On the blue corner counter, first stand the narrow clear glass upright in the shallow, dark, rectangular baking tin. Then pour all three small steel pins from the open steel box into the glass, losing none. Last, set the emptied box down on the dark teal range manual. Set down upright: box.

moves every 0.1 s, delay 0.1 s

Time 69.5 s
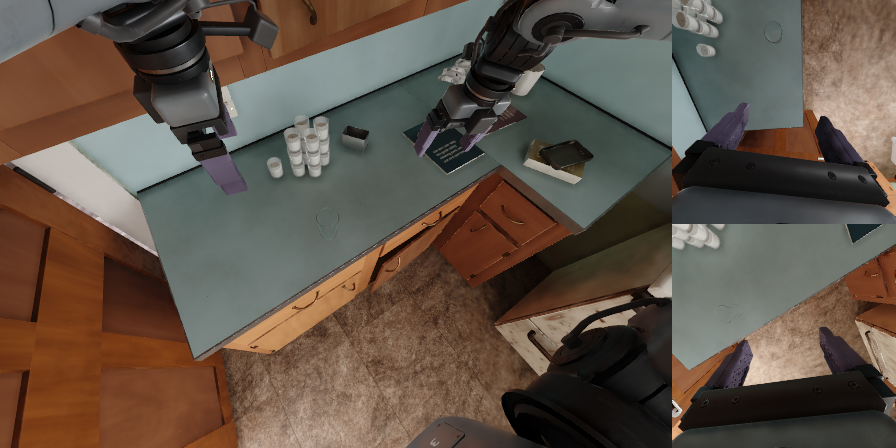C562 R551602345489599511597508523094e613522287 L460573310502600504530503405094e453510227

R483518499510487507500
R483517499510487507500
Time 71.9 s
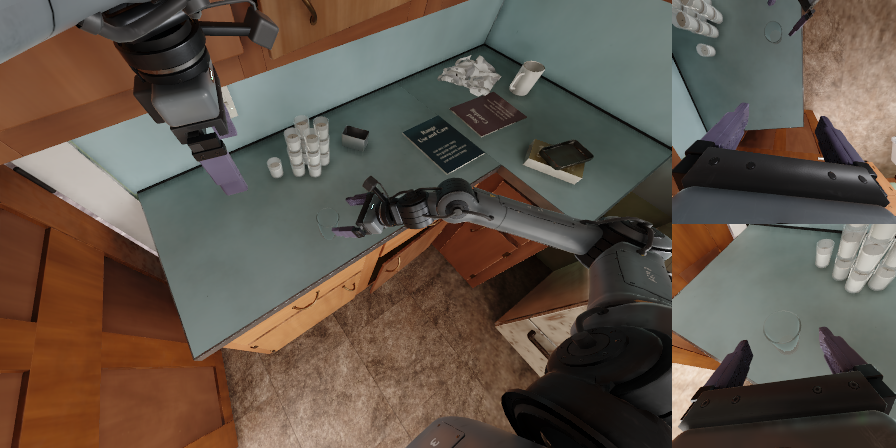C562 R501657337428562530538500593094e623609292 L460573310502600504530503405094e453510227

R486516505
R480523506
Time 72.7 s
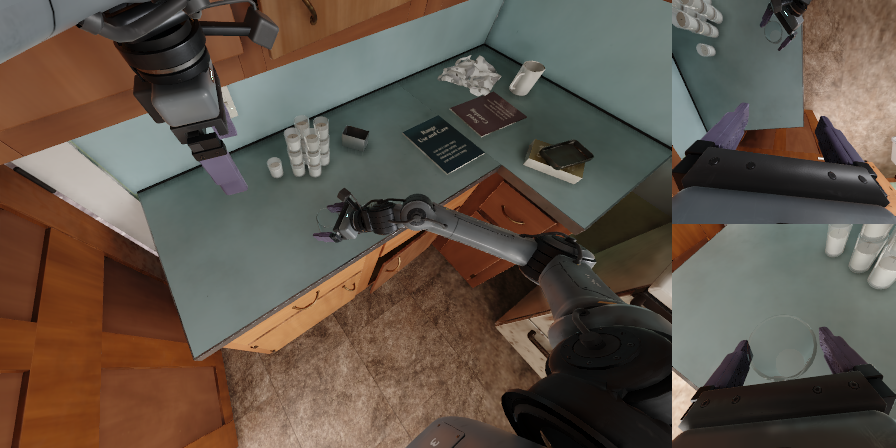C562 R487675342428562529537500593094e607626292 L460573310502600504530503405094e453510227

hold
hold
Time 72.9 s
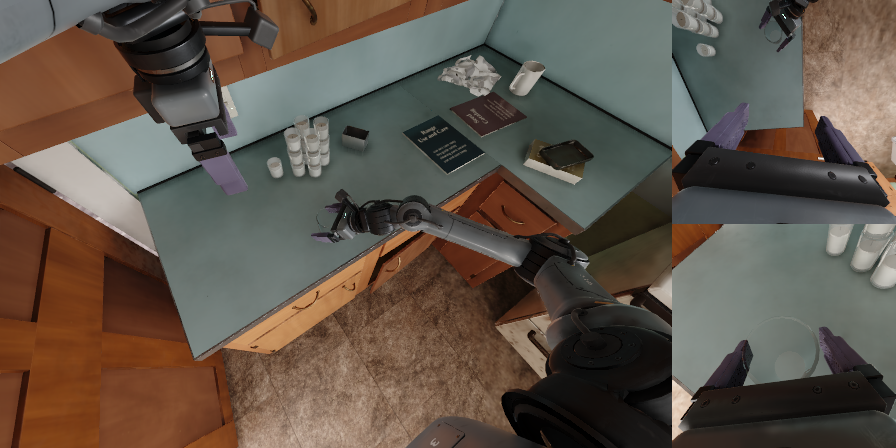C562 R485676343428562529537500593094e606628292 L460573310502600504530503405094e453510227

hold
R500500500499500500460
R500500500499500500460
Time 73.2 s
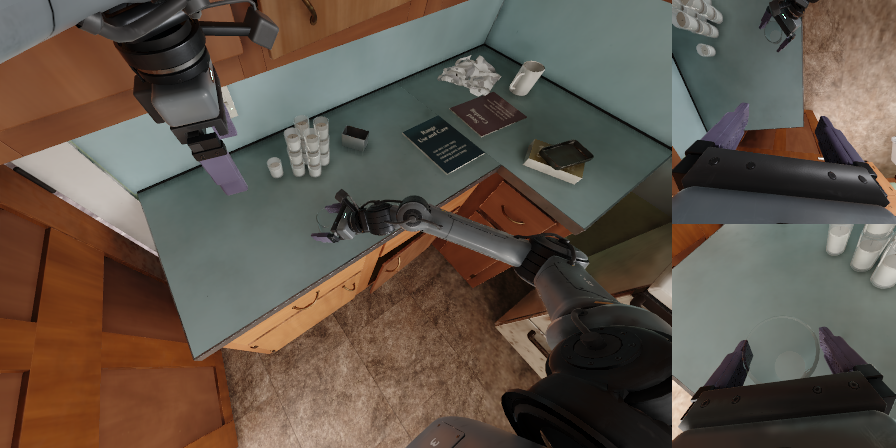C562 R486676343428562530538500593094e606628292 L460573310502600504530503405094e453510227

R500500500500500501460
hold
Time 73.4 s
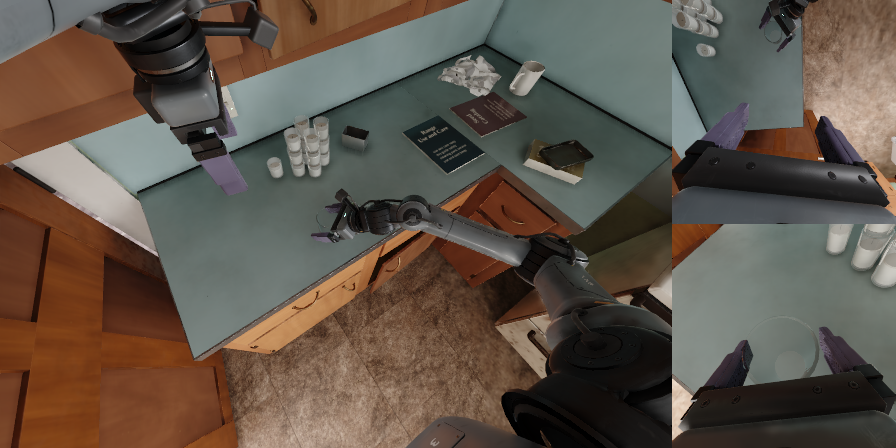C562 R486676343428563529538500593094e605628292 L460573310502600504530503405094e453510227

R500500500500500500460
R500500500500500500460
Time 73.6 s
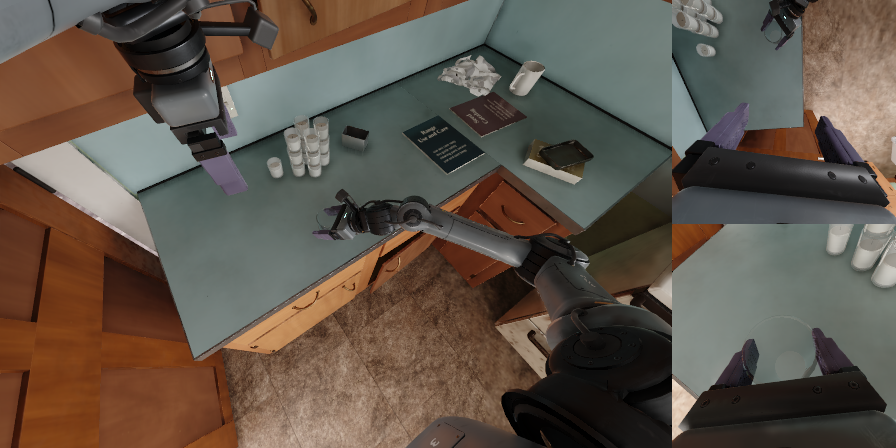C562 R486676342427562529538501593069e606628292 L460573310502600504530503405094e453510227

R500500500500500500490
R500500500500500500490
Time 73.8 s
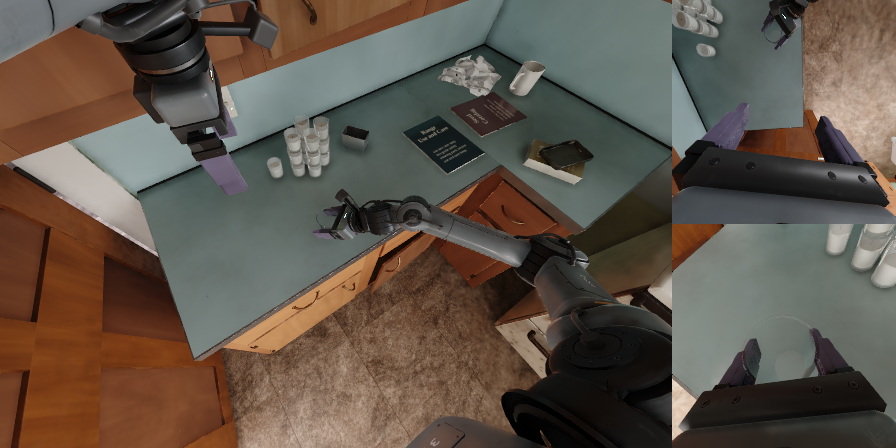C562 R486676343427562529538501593069e606628292 L460573310502600504530503405094e453510227

R500493500500500500490
R501482500
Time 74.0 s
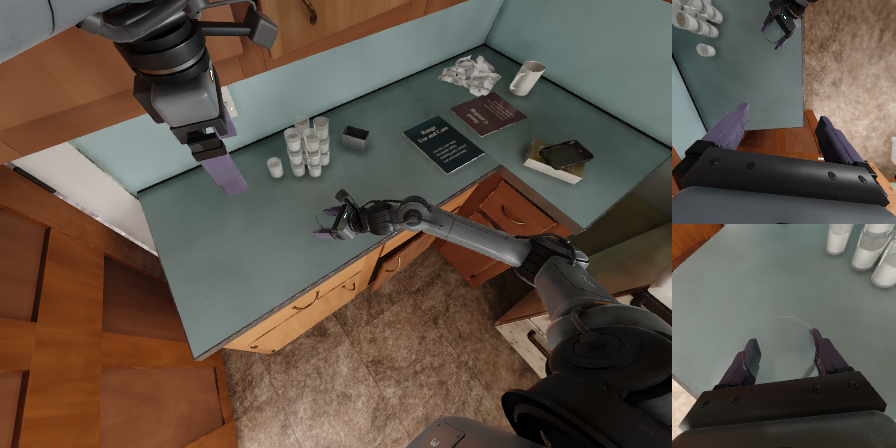C562 R486676342427562529538501593069e606628292 L460573310502600504530503405094e453510227

R504469500
R508461498
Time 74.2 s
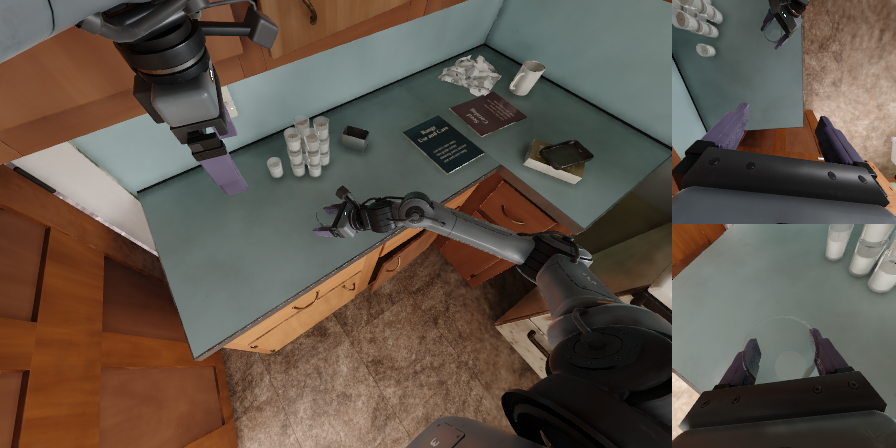C562 R486671342427562529538501593069e606626293 L460573310502600504530503405094e453510227

R510463496
R509473496
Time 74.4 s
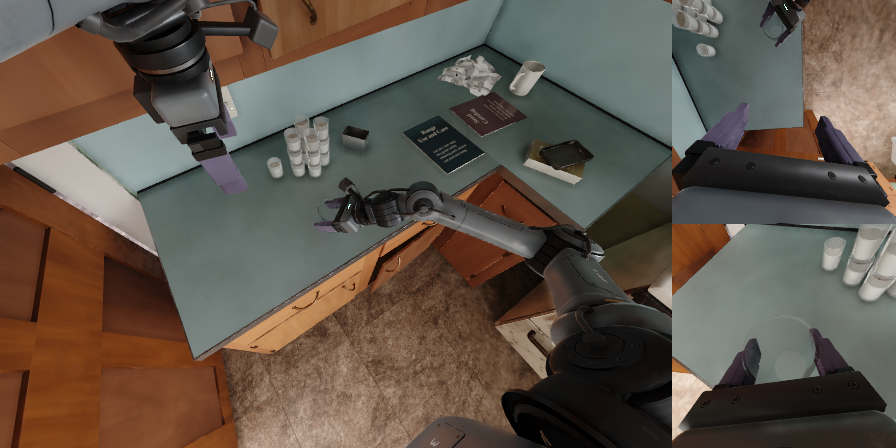C562 R488662342427562529538500593069e609622294 L460573310502600504530503405094e453510227

R506483497500500500500
hold
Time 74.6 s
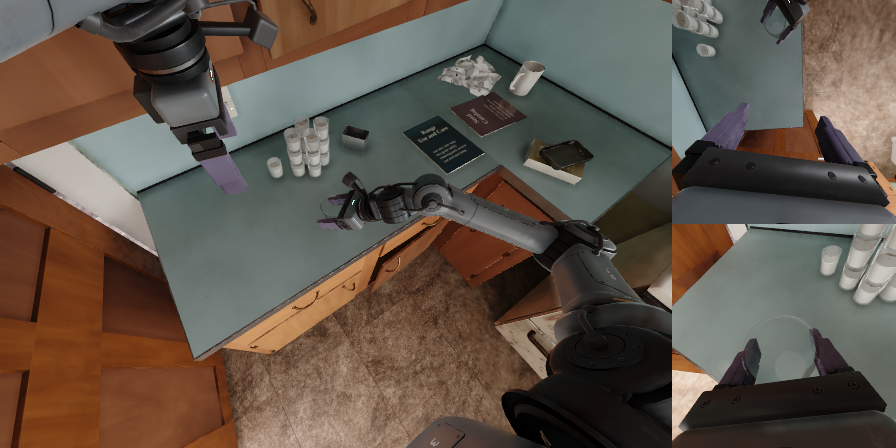C562 R490657341427562529538500593069e611619295 L460573310502600504530503405094e453510227

hold
R500500500
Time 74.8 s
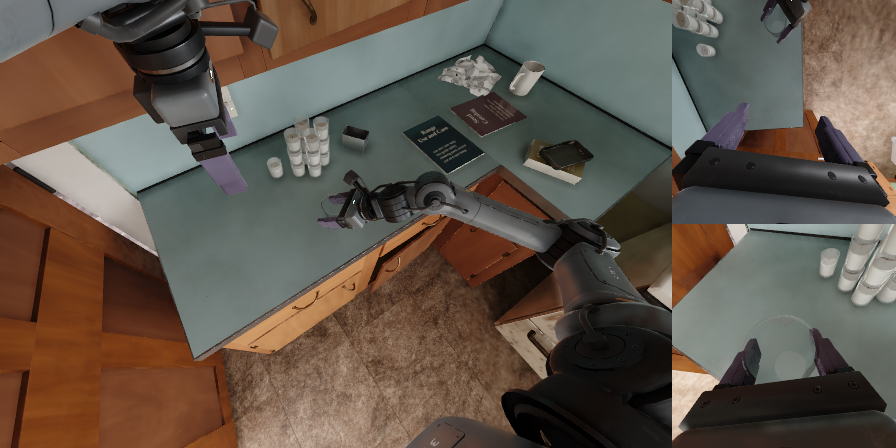C562 R490656341428562529538500593069e612618296 L460573310502600504530503405094e453510227

hold
B500497498
B500490493
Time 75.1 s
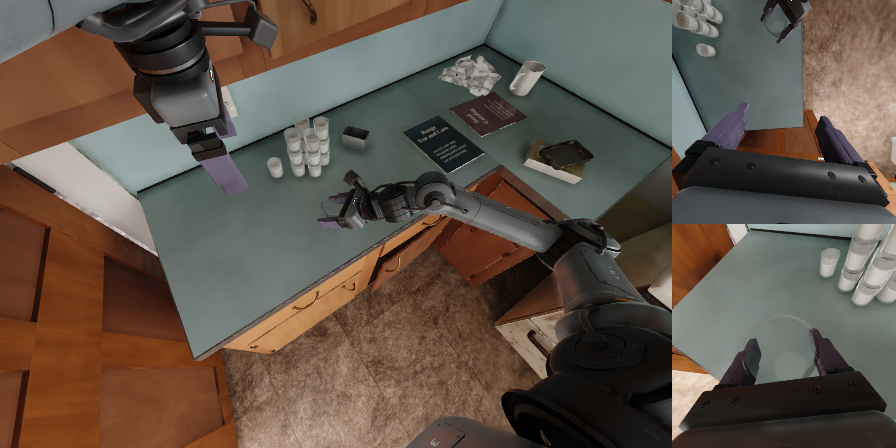C562 R490656341427562529538500593069e612618296 L460573310502600504530503405094e453510227

B500479486
B500468479
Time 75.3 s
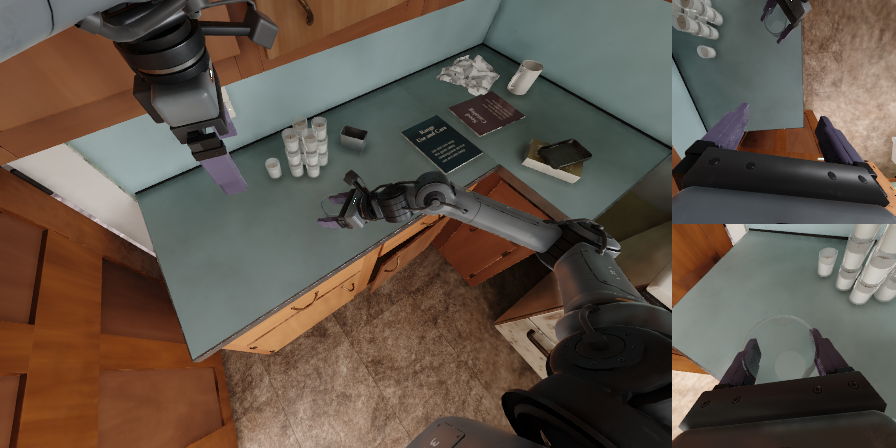C562 R491656341428562530538500592069e613618296 L461573311502600504530503405094e454510228

B500458472
B500450467
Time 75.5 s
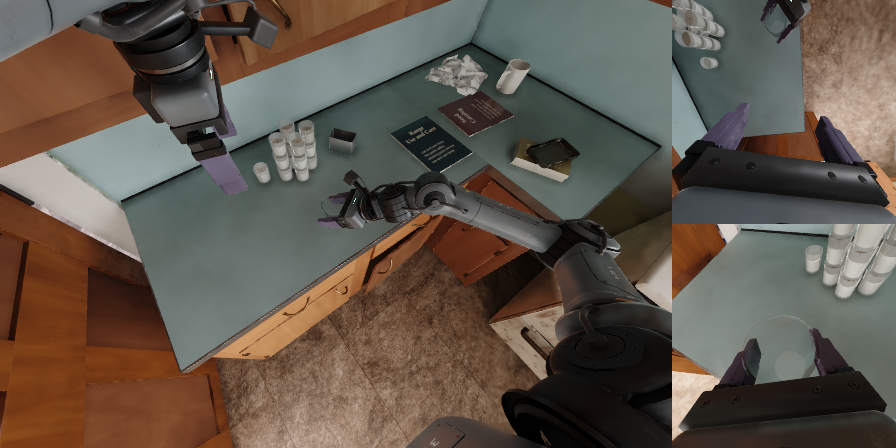C561 R495648346428562530539500592069e617610300 L465565316502600504529503404094e457502233

B499444463
B499439459
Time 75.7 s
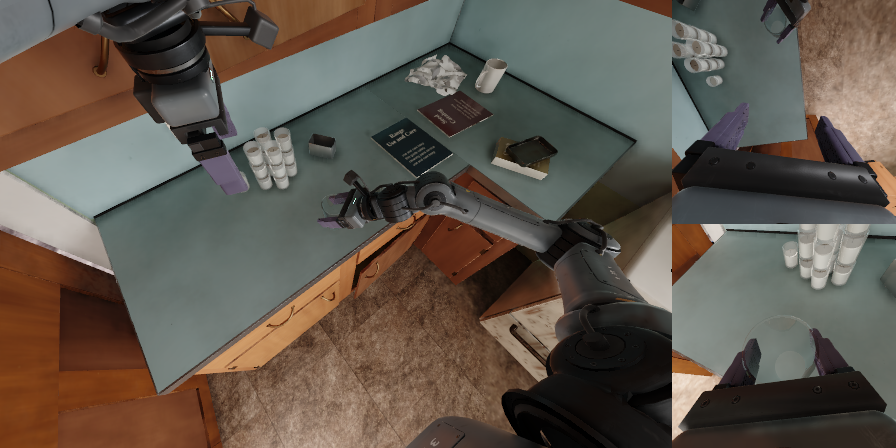C561 R495650344428562530539500592069e616612298 L465567314502600504529503404094e456504231

B499436457
B499436457
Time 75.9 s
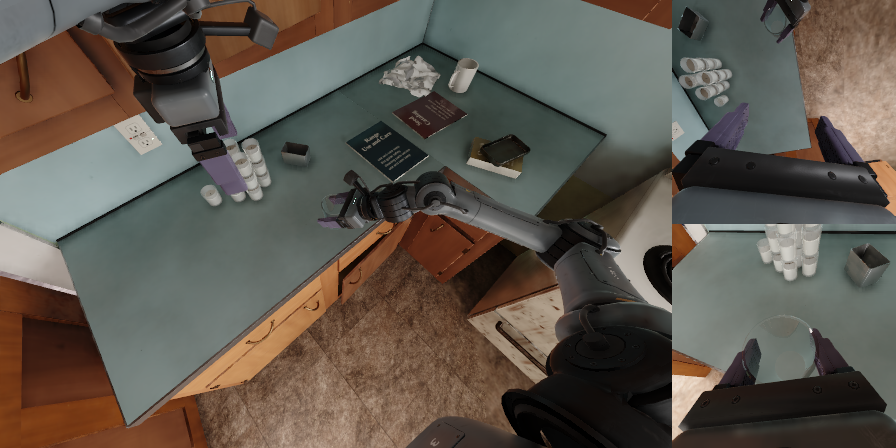C561 R499649347428562531539500592069e620611300 L469566317502600504529503404094e460504234

B498437457
B498439459
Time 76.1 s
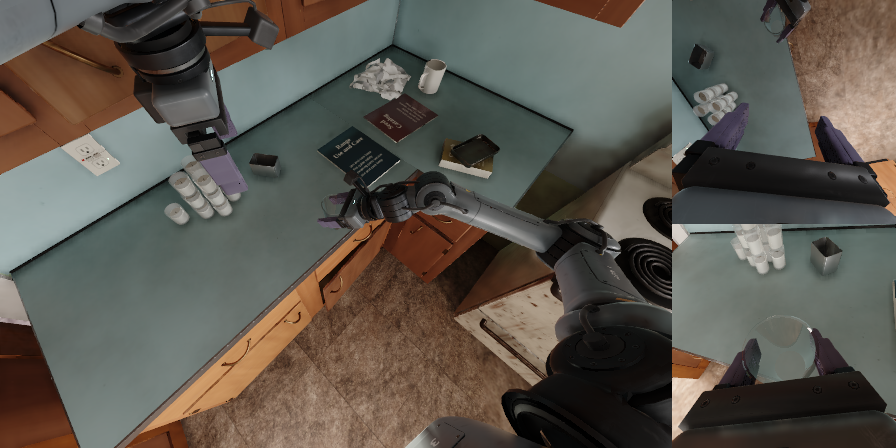C561 R500651345427562529537500593069e622613300 L470568314502600504531503405094e463506231

B499444463
B500451467
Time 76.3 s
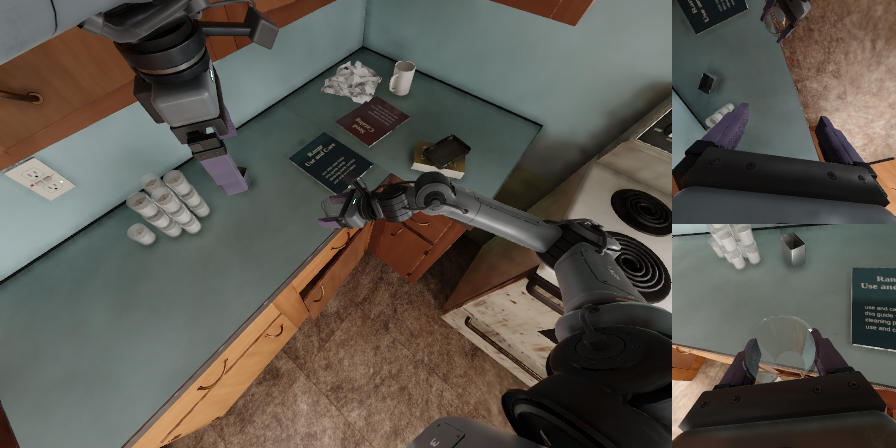C562 R504652342428562530538500592069e625614296 L473569312502600504529503404094e465506229

B500460472
B500469479
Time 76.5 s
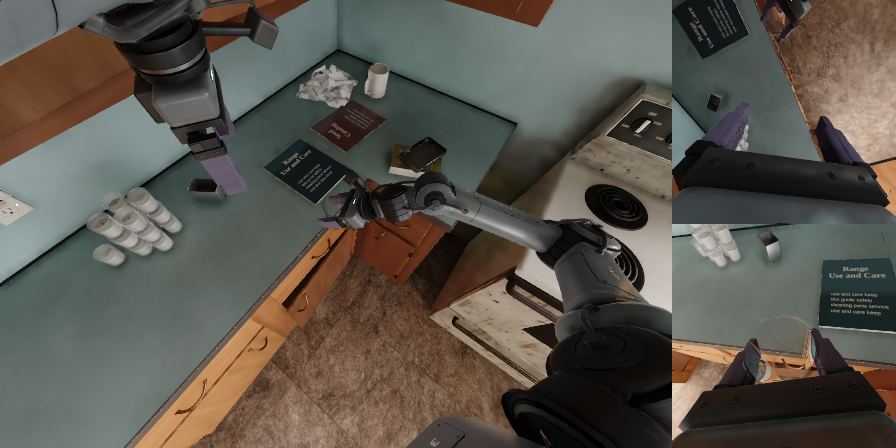C561 R496648343428562531539500592069e617610296 L466565313502600504529503404094e457503231

B500479486
B500489493
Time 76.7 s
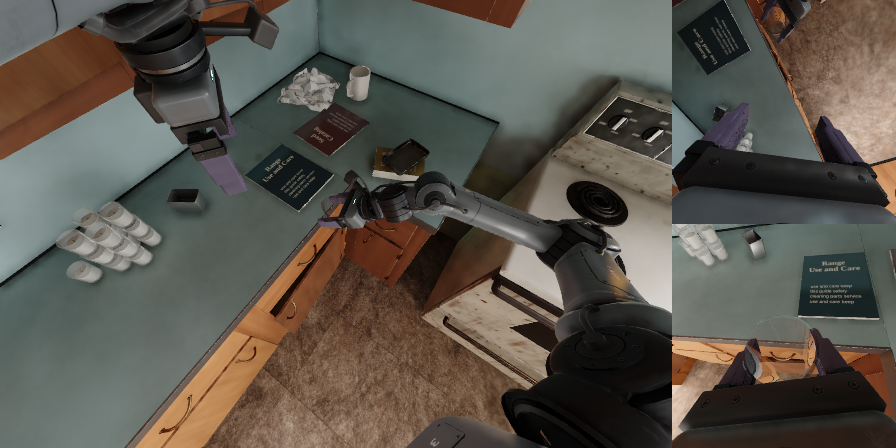C561 R496647344428562530539500592069e617609298 L466564314502600504529503404094e457502231

hold
hold
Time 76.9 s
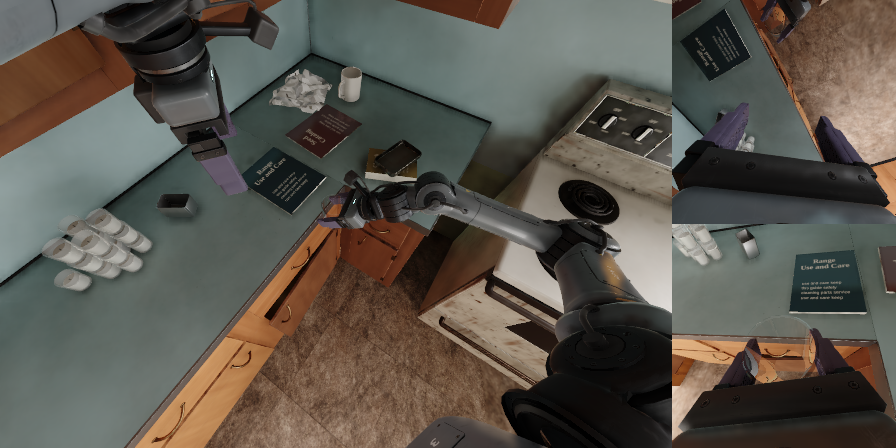C561 R491656341428562530539500592069e613617295 L461573311502600504529503404094e453510228

hold
hold
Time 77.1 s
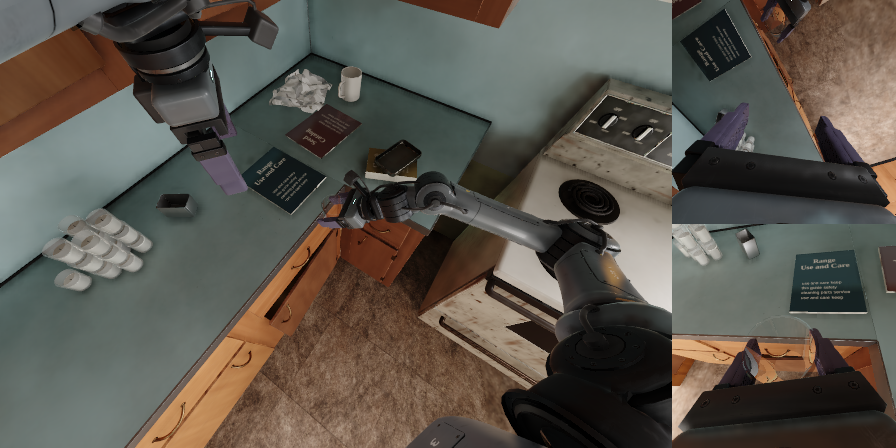C561 R491656341428562530539500592069e612617295 L460573311502600504530503405094e452510228

R501500502
R507500509500503500500
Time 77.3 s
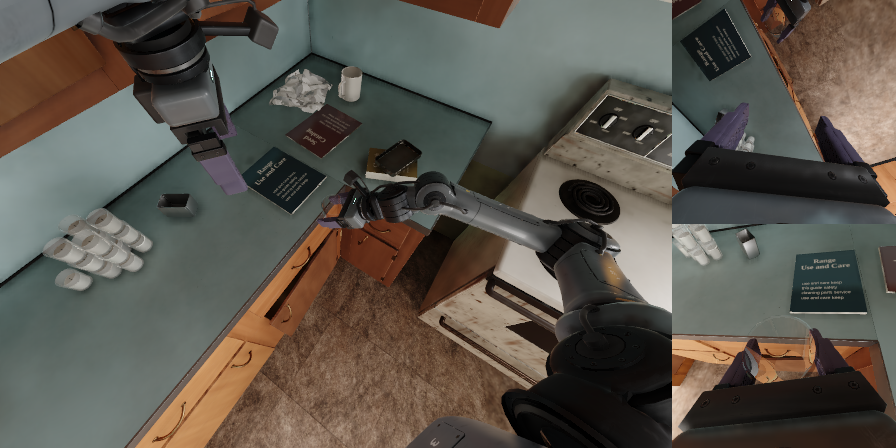C561 R491656341428562530539500592069e612617295 L461573311502600504529503404094e452510228

R515499519500506500500
R524499530500509500500
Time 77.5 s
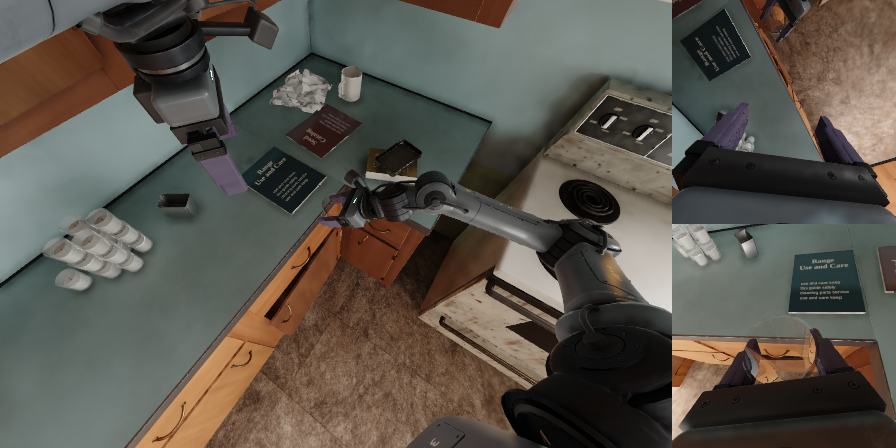C561 R492656343428562531540500592069e613617295 L461573311502600504529503404094e452510228

R529499537500511500500
R532499540500512500500
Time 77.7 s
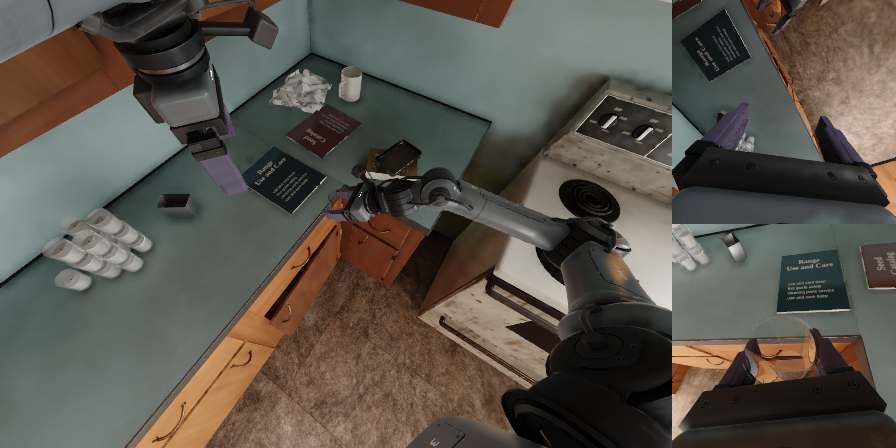C561 R497656349430562536546501589069e615615294 L461573311502600504529503404094e452510228

R532499542500513500500
R533500542500513500500
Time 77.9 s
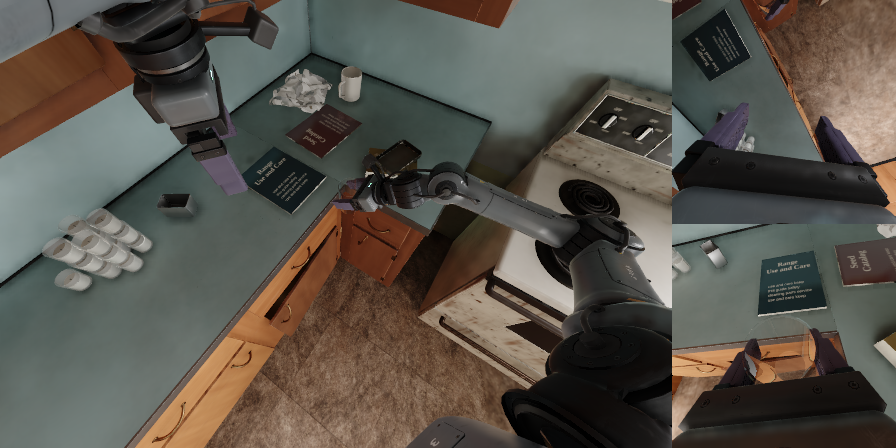C561 R504655358434562542554501584069e618612294 L461573311502600504529503404094e452510228

R533499542500513500500
R534499542500513499500
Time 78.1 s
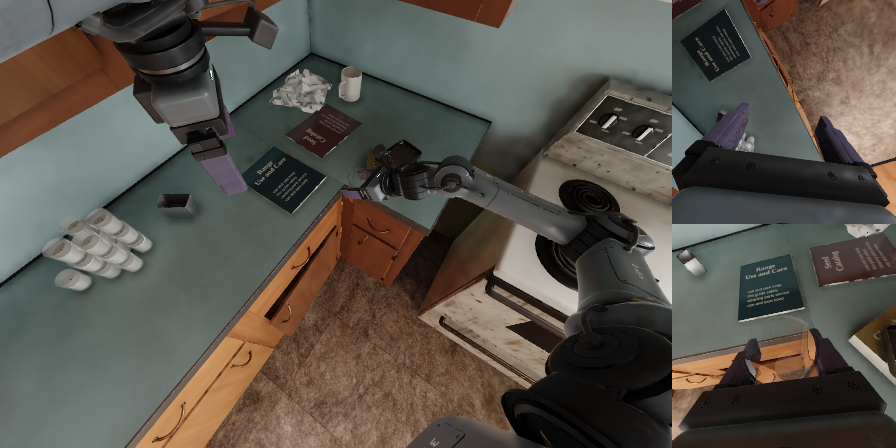C561 R512656367438562548562501578069e619610294 L461573311502600504529503404094e452510228

R533499542501513499500
R533499541501513500500
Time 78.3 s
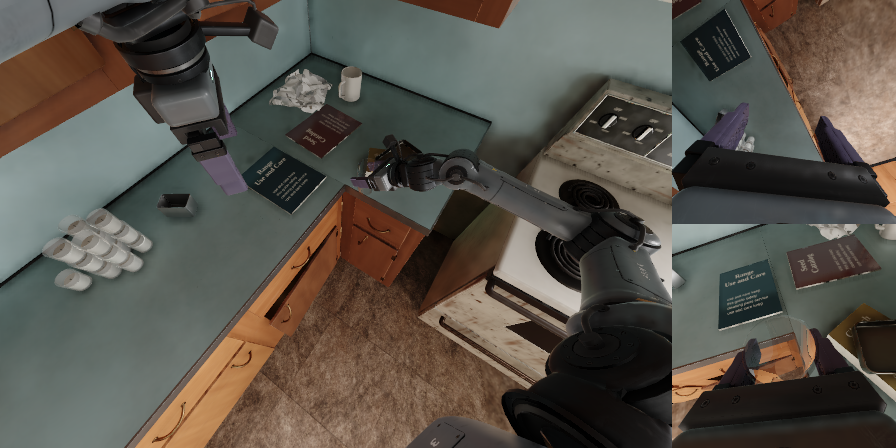C561 R519656377444563554570501572069e620608294 L461573311502600504529503404094e452510228

R534499541500513500500
R534499541500513500500e493504504
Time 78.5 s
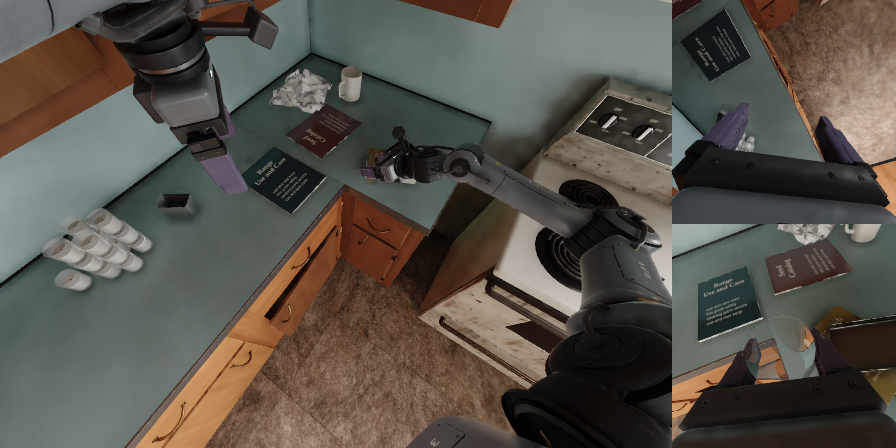C561 R527655386450562560577500564069e619608295 L461573311502600504529503404094e452510228

R533499541500513500500
R533500540500513500500
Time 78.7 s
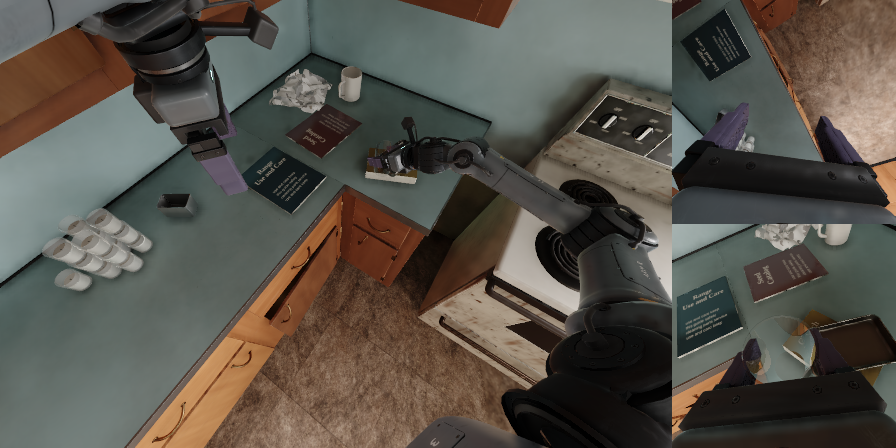C561 R535655395456562564583500556069e618609296 L461573311502600504529503404094e452510228

R534498541500513500500
R532499538500513499500
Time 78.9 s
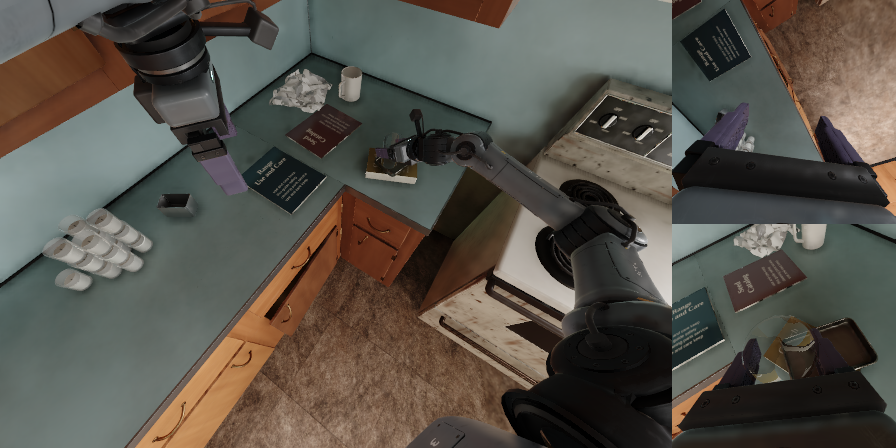C562 R542655404462562568588501548069e616609297 L461573311502600504529503404094e452510228

R529500534500512499500
R522500527500509500500
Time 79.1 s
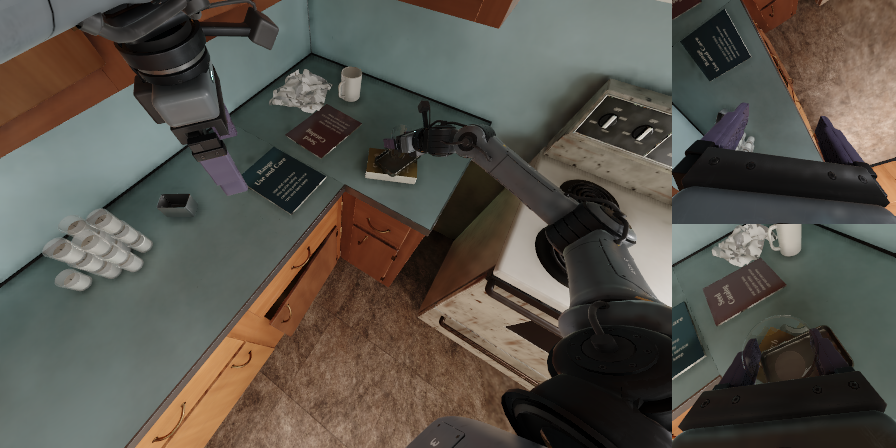C561 R550655413469563572592500539069e613610300 L461573311502600504529503404094e452510228

R515499518500506500500
R507499509
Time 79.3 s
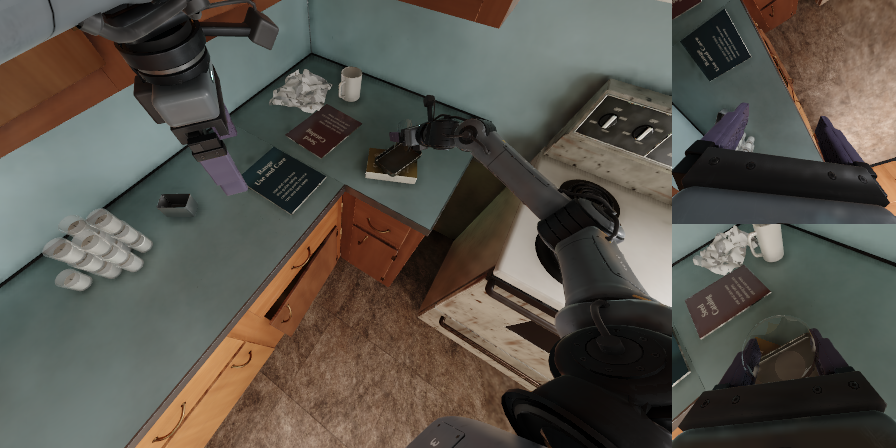C561 R555655419475563574595501532069e610610302 L461573311502600504529503404094e452510228

hold
hold
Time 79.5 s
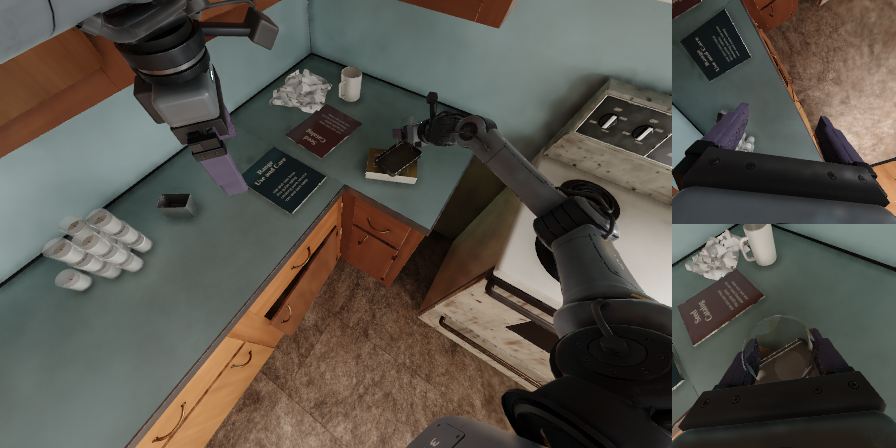C561 R557655421477563574595500530069e609610303 L461573311502600504529503404094e452510228

hold
R496505493501500500500
